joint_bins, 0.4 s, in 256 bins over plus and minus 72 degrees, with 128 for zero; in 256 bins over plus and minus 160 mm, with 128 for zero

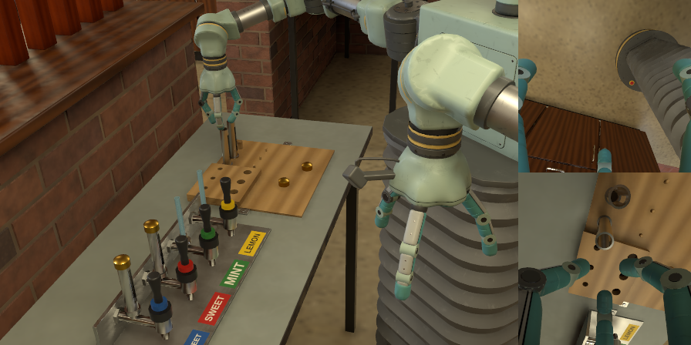R joints 79 100 -95 87 -113 89 21, 263 -674 152, 0 1 -100, -48 88 1, 36, tips 0 -26 147, 23 13 146, -23 13 146. L joints 103 48 -79 120 -118 129 -61, 399 213 354, 0 0 -100, 0 -100 0, 142, tips 0 82 147, 71 -41 147, -71 -41 147. Torso joints 459. Base. Camera 862 665 849, -40 -76 -51, -87 50 -6

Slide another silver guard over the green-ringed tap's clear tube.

128 127 122 122 134 121 127 65 128 128 128 128 128 128 128 128 128 128 128 128 128 128 128 128 255 128 128 128 128 128 128 128 128 128 128 128 128 128
